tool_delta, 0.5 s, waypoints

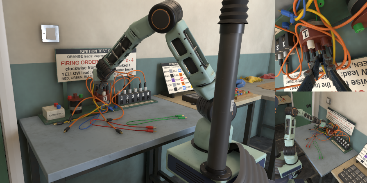R -201 238 1160, -24 44 87, -96 0 -27, 13. Base. Camera 387, 0 23 97, 100 -2 0

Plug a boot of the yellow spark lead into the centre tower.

R507500503500500500487 B500500500
